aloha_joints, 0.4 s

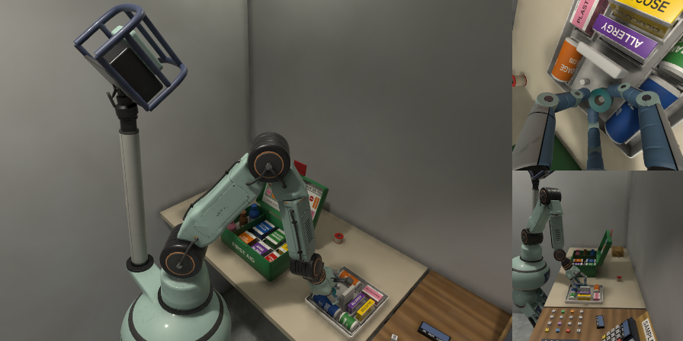R joints 45 28 135 119 29 19, 350 -256 33, 54 -4 -84, -84 -2 -54, 30, tips 0 -21 145, 24 11 146, -22 4 144. Torso joints 277. Base. Camera -334 -660 962, 57 64 -51, 75 -67 -1
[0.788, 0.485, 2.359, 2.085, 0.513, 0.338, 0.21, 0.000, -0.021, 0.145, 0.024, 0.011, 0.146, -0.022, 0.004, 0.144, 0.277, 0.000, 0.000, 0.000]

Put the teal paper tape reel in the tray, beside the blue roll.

[0.784, 0.461, 2.365, 2.085, 0.504, 0.345, 0.11, 0.000, -0.021, 0.145, 0.016, 0.009, 0.144, -0.016, 0.009, 0.144, 0.277, 0.000, 0.000, 0.000]
